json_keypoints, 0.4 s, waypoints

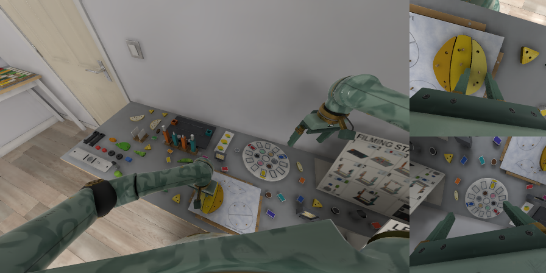R 372 -431 263, 0 0 -100, 0 100 0, 110. L 315 -29 36, 0 0 -100, 51 86 -1, 34. Base. Head -8 50. Camera 113 -11 667, 64 -9 -77, -14 -99 0
{"right": {"points": [372.3, -431.2, 383.3, 372.3, -496.3, 263.4, 372.1, -366.3, 263.3]}, "left": {"points": [315.1, -28.6, 155.9, 328.3, -5.7, 35.8, 300.9, -52.3, 36.0]}, "base": [0.0, 0.0, 0.000], "head": [-0.141, 0.874]}

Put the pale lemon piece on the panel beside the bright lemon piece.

{"right": {"points": [379.9, -465.2, 336.2, 377.4, -497.9, 216.5, 381.5, -434.3, 216.0]}, "left": {"points": [314.9, -28.6, 156.8, 331.6, 0.0, 36.7, 297.4, -58.1, 37.0]}}
